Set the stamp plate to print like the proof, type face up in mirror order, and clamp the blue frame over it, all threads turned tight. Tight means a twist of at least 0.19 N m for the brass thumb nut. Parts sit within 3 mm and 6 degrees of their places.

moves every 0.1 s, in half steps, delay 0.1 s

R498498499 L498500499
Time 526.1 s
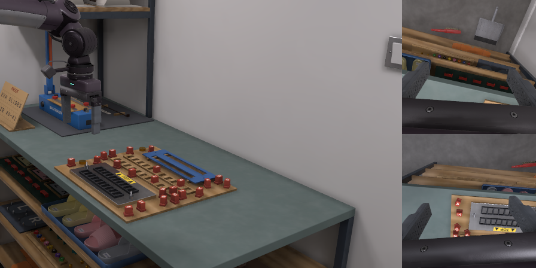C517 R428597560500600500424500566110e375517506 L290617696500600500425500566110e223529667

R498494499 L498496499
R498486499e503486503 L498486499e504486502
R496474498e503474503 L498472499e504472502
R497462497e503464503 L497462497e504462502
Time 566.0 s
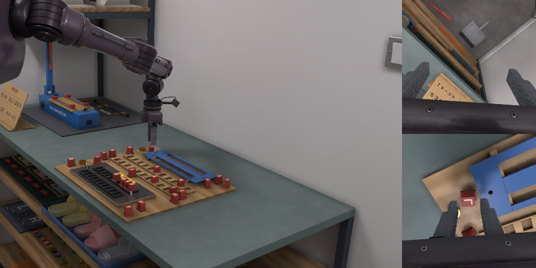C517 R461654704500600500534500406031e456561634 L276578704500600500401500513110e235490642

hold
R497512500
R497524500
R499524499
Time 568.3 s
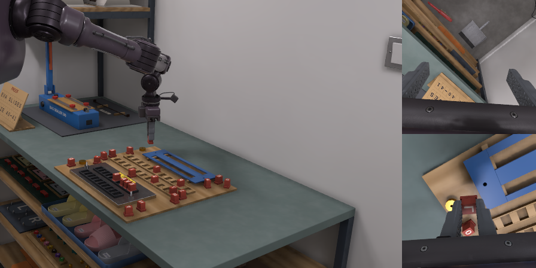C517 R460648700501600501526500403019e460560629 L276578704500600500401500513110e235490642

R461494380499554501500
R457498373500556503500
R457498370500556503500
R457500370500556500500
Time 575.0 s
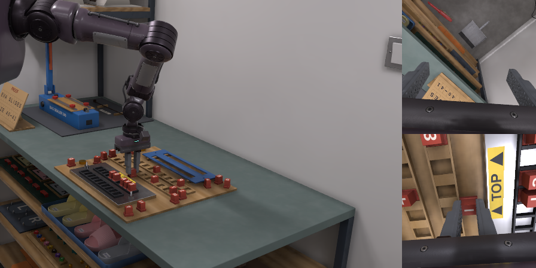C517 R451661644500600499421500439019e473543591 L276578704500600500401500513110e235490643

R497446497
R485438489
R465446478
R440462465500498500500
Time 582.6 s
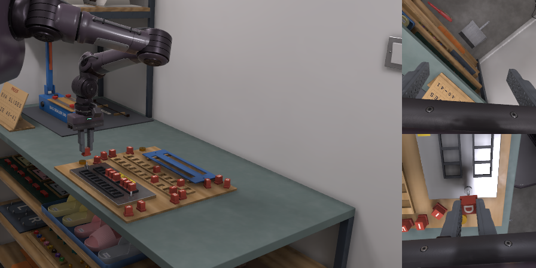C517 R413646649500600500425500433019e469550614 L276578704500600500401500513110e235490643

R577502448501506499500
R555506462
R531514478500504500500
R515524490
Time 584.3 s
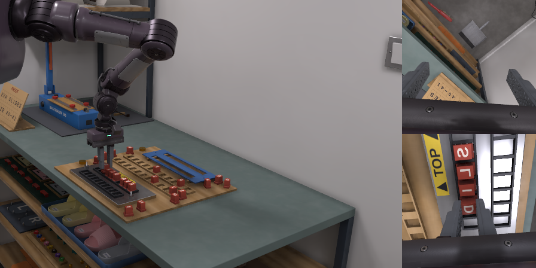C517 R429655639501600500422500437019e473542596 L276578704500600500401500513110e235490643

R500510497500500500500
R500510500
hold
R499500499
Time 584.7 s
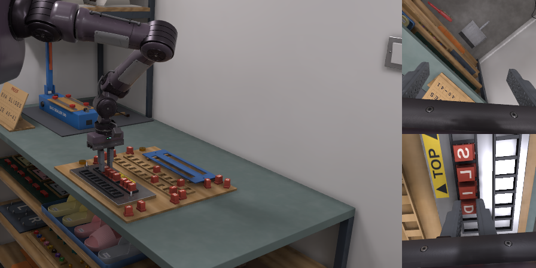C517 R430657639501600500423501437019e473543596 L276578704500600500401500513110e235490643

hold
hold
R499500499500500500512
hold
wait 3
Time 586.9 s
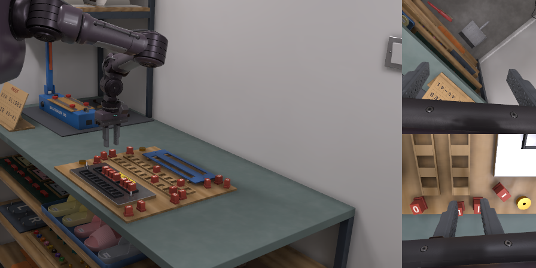C517 R427650682500600499429499430031e464553624 L276578704500600500401500513110e235490643

R500518518501498499500
R501518504
R502514496
hold
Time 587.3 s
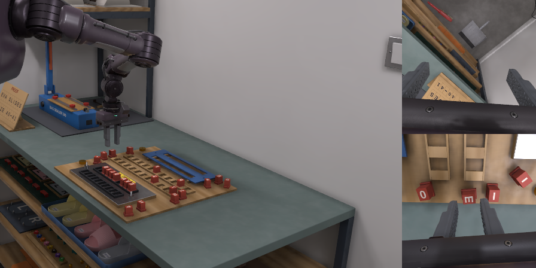C517 R427654689501600500430500429031e461555630 L276578704500600500401500513110e235490642

hold
hold
R500512497
R500526497
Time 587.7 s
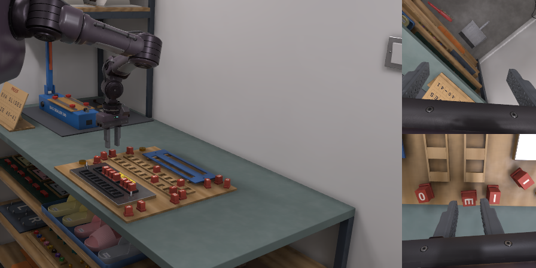C517 R427655689501600500430500429031e461556630 L276578704500600500401500513110e235490643

R500528497
R499522499
R500512497
hold
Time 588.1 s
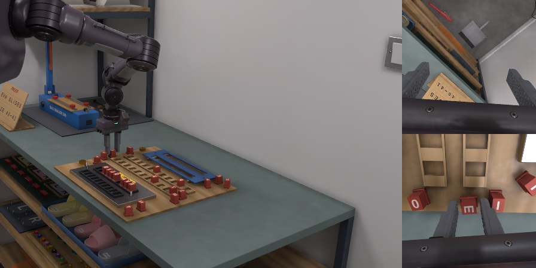C517 R427661688501600500430500429031e459558630 L276578704500600500401500513110e235490643

hold
hold
hold
R499498499500500500469
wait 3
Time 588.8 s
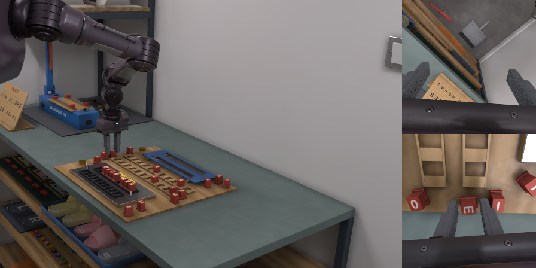C517 R427660688501600500430500429027e459558630 L276578704500600500401500513110e235490643

hold
hold
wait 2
R500472497
R500446494
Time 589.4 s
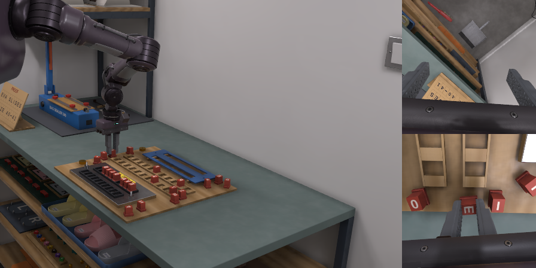C517 R427660688501600499430500429019e459558630 L276578704500600500401500513110e235490643

R501440483
R499446463500502500500
R499462432500506500500
R499478405500508500500
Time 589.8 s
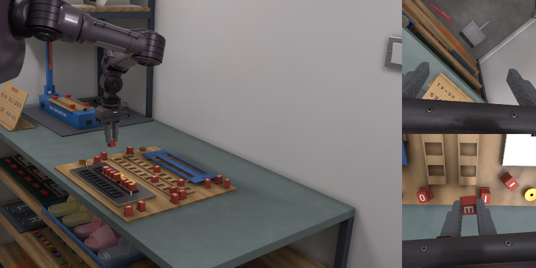C517 R427648683501600500429501430019e463553626 L276578704500600500401500513110e235490643

R499490387499508501500
R498498377499506501500
R497500382500506500500
R497500396500508500500
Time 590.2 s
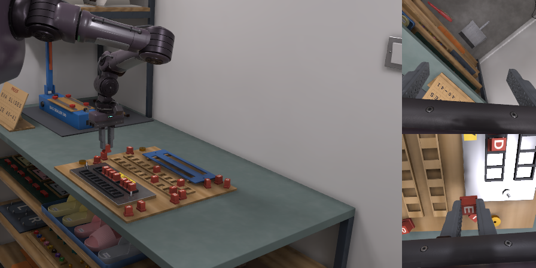C517 R426646657501600500425500434019e471548609 L276578704500600500401500513110e235490643

R498508425
R498516456500504500500
R500524479
R500530494
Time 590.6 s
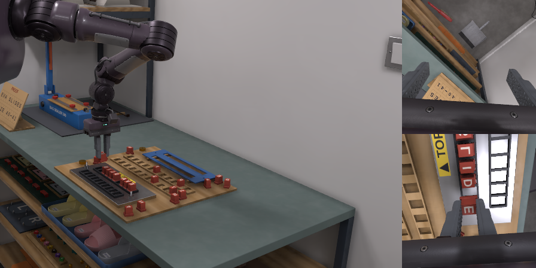C517 R426648643501600500422501437019e473544598 L276578704500600500401500513110e235490643

R499528499
R500522497
R499512496
hold
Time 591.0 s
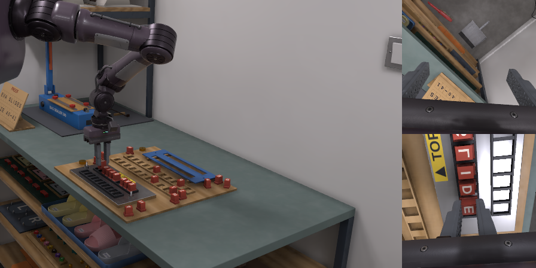C517 R426654643501600500422500437019e472546599 L276578704500600500401500513110e235490643

R500500500500500500500
hold
hold
R499498499
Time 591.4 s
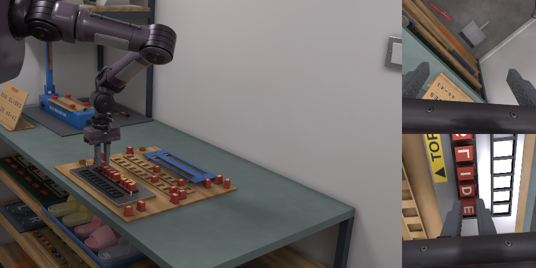C517 R426655643501600500422500437019e472546599 L276578704500600500401500513110e235490643

hold
R499500499
R499504499
R499506499
R500506497500498500500
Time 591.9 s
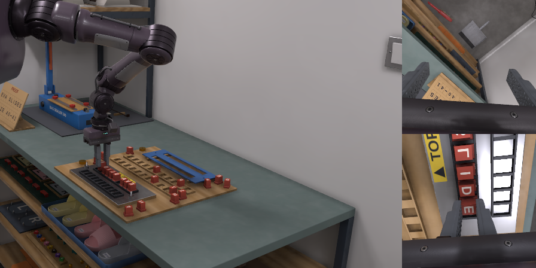C517 R426655643501600500422500437019e472546600 L276578704500600500401500513110e235490643

R500508497
R499510499
R499508499
hold
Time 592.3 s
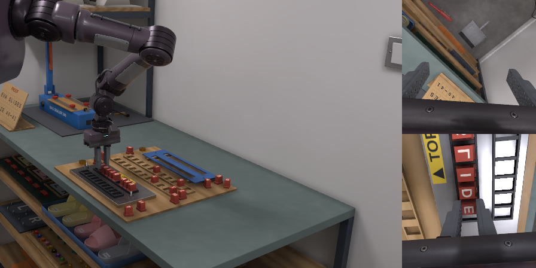C517 R426657643501600500423500436019e472547600 L276578704500600500401500513110e235490643

R499500499
hold
hold
R499500499500500500512
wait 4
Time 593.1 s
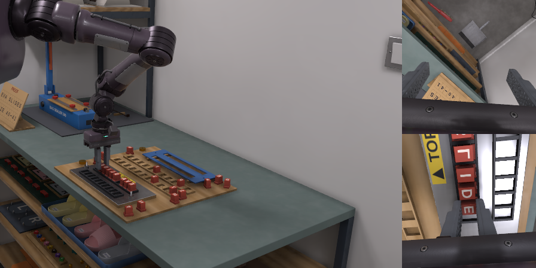C517 R426657643501600500423500436019e472548600 L276578704500600500401500513110e235490643

hold
R500498497
hold
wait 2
R499476499
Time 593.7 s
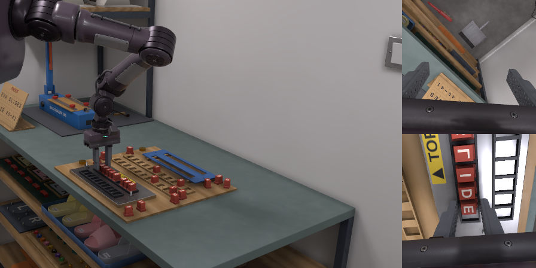C517 R426657643501600500423500436031e472548600 L276578704500600500401500513110e235490643

R502456496500498500500
R512460489500488500500
R528476478500474500500
R555490459500454500500
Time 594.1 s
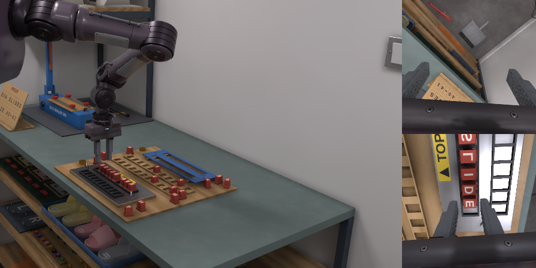C517 R428650642501600500427500431031e473544597 L276578704500600500401500513110e235490643

R580498440500436500500
R597500428500430500500
R604500424500428500500e488434426
R607498422500428500500e482442431
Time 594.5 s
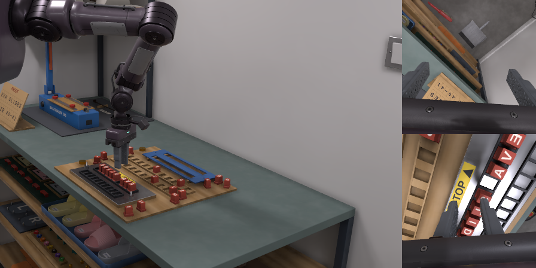C517 R446650628501600499467500406031e473531583 L276578704500600500401500513110e235490643

R608498423501428499500
R605498423501428499500
R604500424500428500500
R599498428500428500500
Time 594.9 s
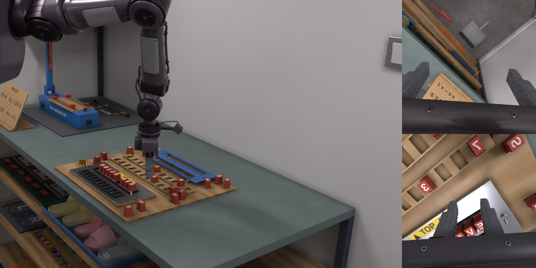C517 R470650611501600500521500402031e469518571 L276578704500600500401500513110e235490643

R588498436500430500500
R561506454500446500500
R536512471501464499500
R514518485500482497500
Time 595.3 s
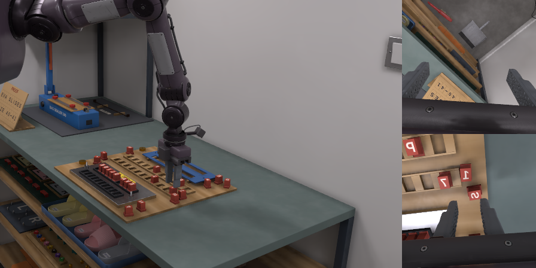C517 R487651599500600501562501422031e468513570 L276578704500600500401500513110e235490643

R502520496
R497512500500500500500
hold
R497498497
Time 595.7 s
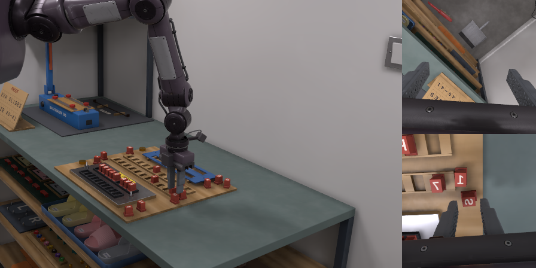C517 R489654599500600501566500425031e469516572 L276578704500600500401500513110e235490643

hold
hold
hold
R497514500
R499528501499498499500
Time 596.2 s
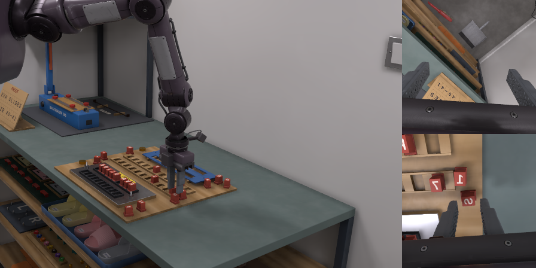C517 R489654598500600501566500425031e469516572 L276578704500600500401500513110e235490643

R497528500
R499520499500500500500
R499510499
hold
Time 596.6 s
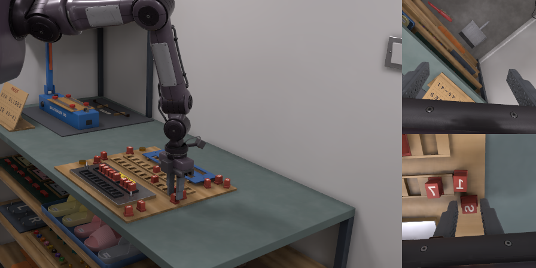C517 R489660599501600500566500425031e471520575 L276578704500600500401500513110e235490643

hold
hold
hold
R499498499500500500469
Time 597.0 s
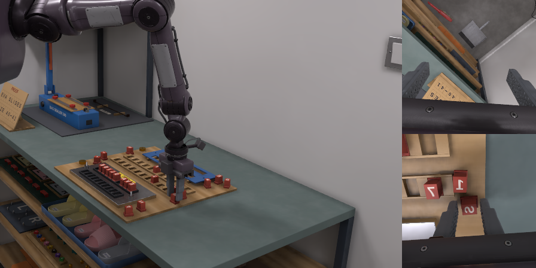C517 R489660599501600500566500425031e471521575 L276578704500600500401500513110e235490643

hold
hold
hold
hold
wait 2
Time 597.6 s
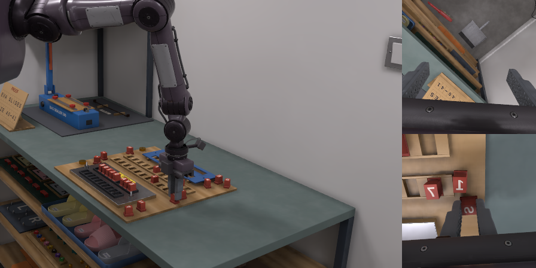C517 R489660599500600500566500425019e471521575 L276578704500600500401500513110e235490643

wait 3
R499472499e491482481
R497446500500502500500
R484438506500512500500
R471446515500524500500
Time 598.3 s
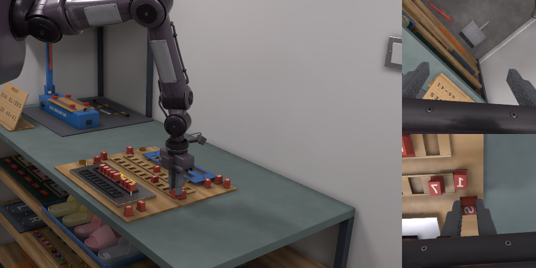C517 R489655599501600500566500425019e469517572 L276578704500600500401500513110e235490643

R450462534500538500500
R429480552500552500500
R414492563500560500500
R405498568501562501500
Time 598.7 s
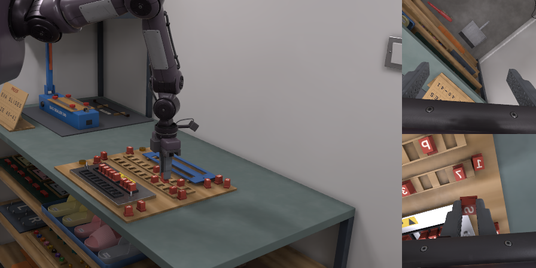C517 R478646606501600500542500409019e466512568 L276578704500600500401500513110e236490643

R402500568500562500500
R402498568500562500500
R402498568500560500500
R402500568500562500500
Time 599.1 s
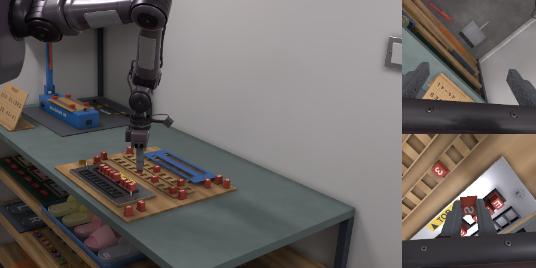C517 R457646622501600500496500400019e470521573 L276578704500600500401500513110e235490643

R404500569501562501500
R405498568501562501500
R410498564500562500500
R420500555500558500500
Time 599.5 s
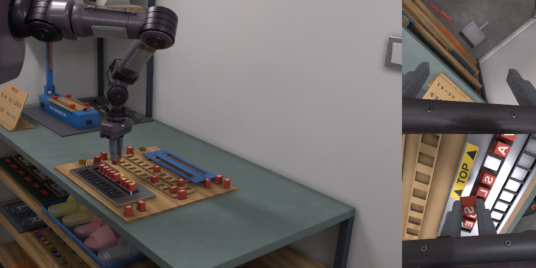C517 R436646638500600500451500413019e474535588 L276578704500600500401500513110e235490643

R442506538500546500500e491544569
R466514522500532500500
R485524510500516500500
R496530498
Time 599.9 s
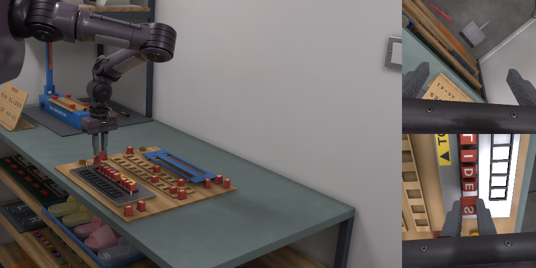C517 R423648647501600500424501435019e472546602 L276578704500600500401500513110e235490643

R500528497501502501500
R500524497
R500514497
hold
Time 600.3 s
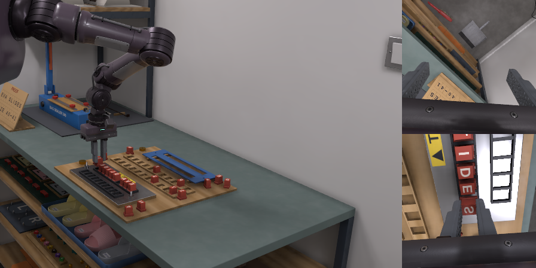C517 R422654648500600500422500437019e471549604 L276578704500600500401500513110e235490643

hold
hold
R499502499
R499504499500498497500
R500506497
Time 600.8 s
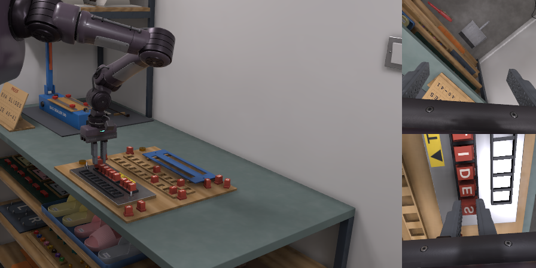C517 R422655648500600500422500437019e471549604 L276578704500600500401500513110e235490643

R501508499
R499508499
R499508499
R499506499
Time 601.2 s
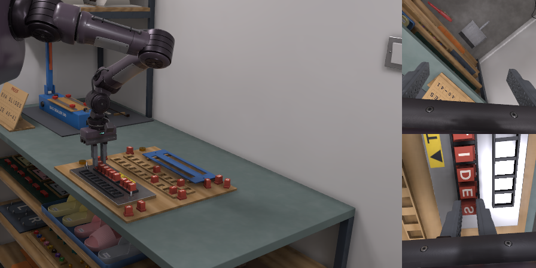C517 R422657648502600500423501436019e471550605 L276578704500600500401500513110e235490643

hold
hold
R499500499500500500512
hold
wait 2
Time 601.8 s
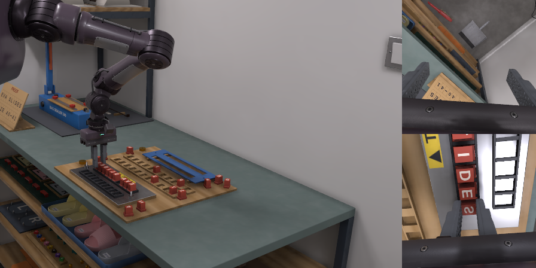C517 R422657648502600500423501436019e471551605 L276578704500600500401500513110e235490643

hold
hold
hold
hold
R500476497
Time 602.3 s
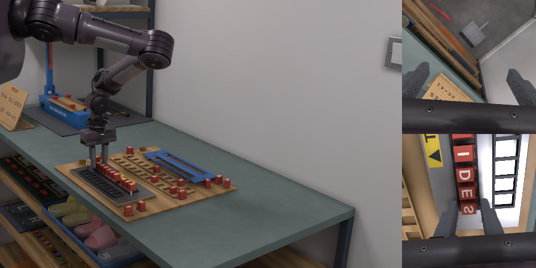C517 R422658648502600500423501436031e471551606 L276578704500600500401500513110e235490643

R503454497
R516460497500498500500
R534478494500492500500
R567492489500486500500
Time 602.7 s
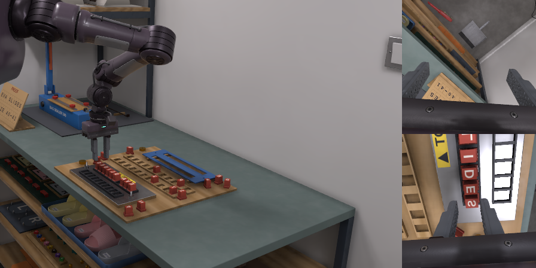C517 R425650647501600500424501435031e472547603 L276578704500600500401500513110e235490643

R600498484500482500500
R622500481500482500500
R629498480501482501500
R632498480501480501500
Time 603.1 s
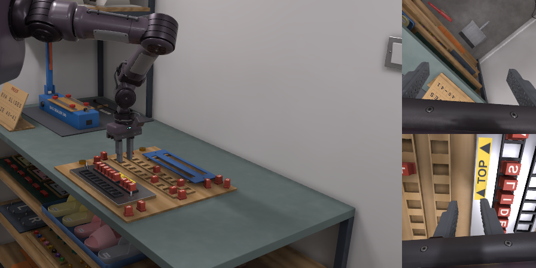C517 R448650644501600500433501426031e474538591 L276578704500600500401500513110e235490643

R632498480500478500500
R633498481500480500500
R633498481500480500500
R633498479500480497500
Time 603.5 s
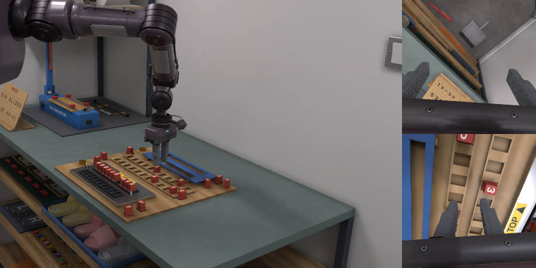C517 R478650640500600500445500416031e473531584 L276578704500600500401500513110e235490643

R630500478500480497500
R632500480500480500500
R630498481500480500500
R622496481500480497500
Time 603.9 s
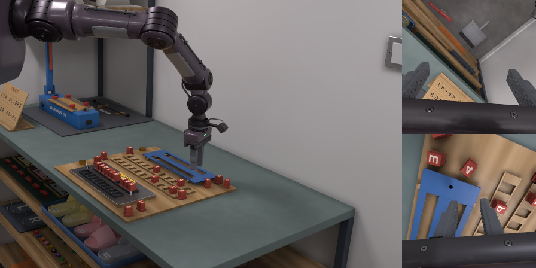C517 R508650635500600500459500409031e473533586 L276578704500600500401500513110e235490643

R607498483500482497500
R577504488499486499500e495544558
R546510492499490499500e493532552
R521514497500494497500e492524534
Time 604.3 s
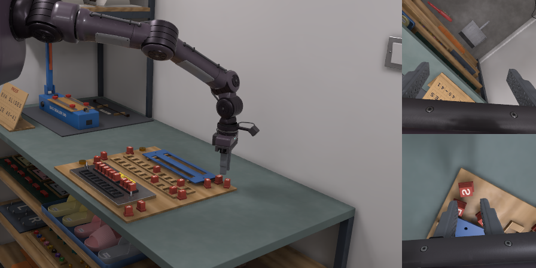C517 R528651633500600500470500404031e473543596 L276578704500600500401500513110e235491643

R503518495
R498512494
hold
hold
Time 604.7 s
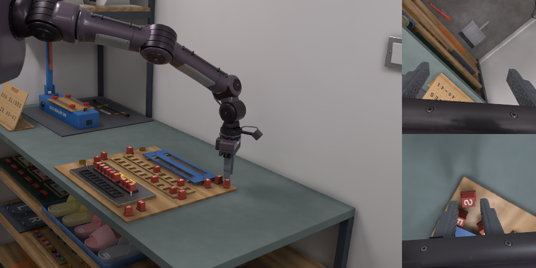C517 R530654632501600500472500404031e472546600 L276578704500600500401500513110e235490643

R497498500
hold
R496500498
R496512498
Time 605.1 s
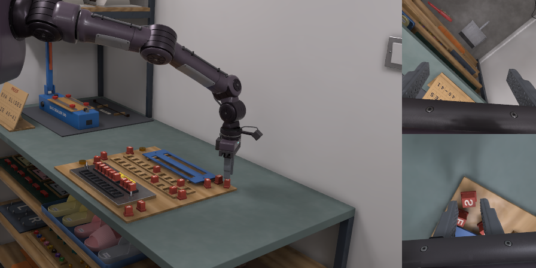C517 R530655632501600500472500404031e472546601 L276578704500600500401500513110e235490643

R497524500
R497526500
R497520500
R497510497
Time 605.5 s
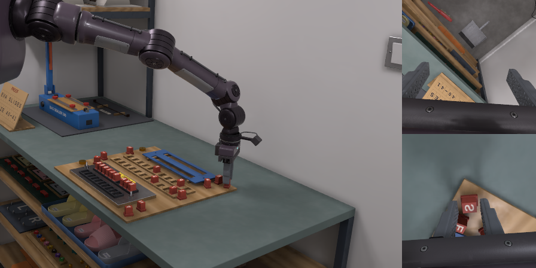C517 R530660633501600500472500404031e471550604 L276578704500600500401500513110e235490643

hold
hold
hold
hold
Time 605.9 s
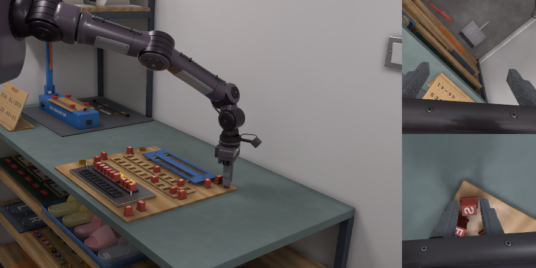C517 R530661632501600500472500404031e471551604 L276578704500600500401500513110e235490643

hold
R497496500
hold
R496496498
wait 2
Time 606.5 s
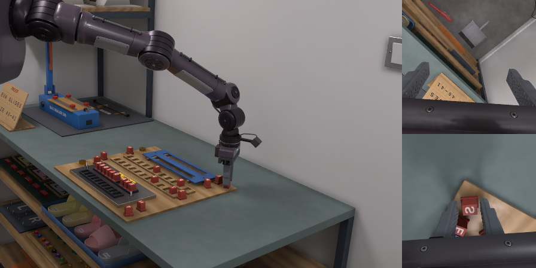C517 R530661633501600500472500404031e471551604 L276578704500600500401500513110e235490643

R497498497500500500469
hold
hold
hold
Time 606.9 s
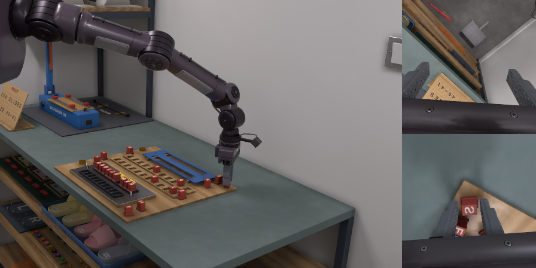C517 R530661633501600500472500404024e471551605 L276578704500600500401500513110e235490643

hold
hold
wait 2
R496470498
R495444497
